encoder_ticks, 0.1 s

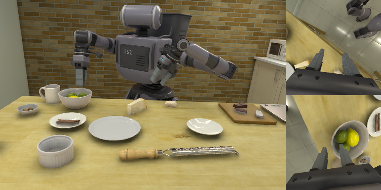R joints 104 -8 -99 39 -76 80 -74, 588 34 93, 21 15 -97, 83 50 25, 36. L joints 22 80 3 131 -71 90 -73, 323 286 101, 19 -42 -89, -83 42 -37, 54. Torso joints 234. Camera 1197 787 362, -79 -53 -32, -57 82 5
3234,1961,923,2497,1186,2956,1202,36,2298,2955,2087,3544,1245,3066,1220,54,234

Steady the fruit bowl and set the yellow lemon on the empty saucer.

3220,1959,918,2492,1182,2945,1194,36,2464,2923,1920,3516,1222,3071,1274,54,232
